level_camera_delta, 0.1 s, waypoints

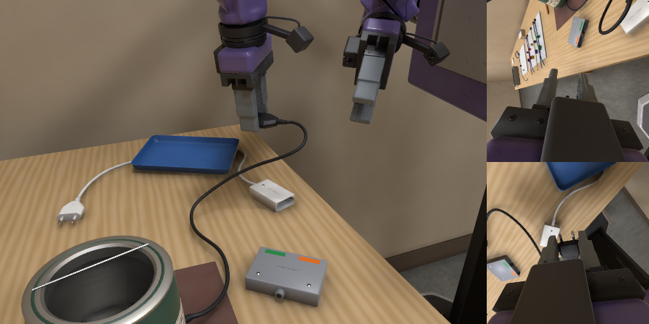R 11 219 600, 9 99 14, 37 -16 92, 34. L 162 180 530, -35 55 -76, 13 83 54, 34. Camera 344, -1 45 90, 100 3 0

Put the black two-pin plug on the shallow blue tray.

R439497539494489501466 L496483471523489495500
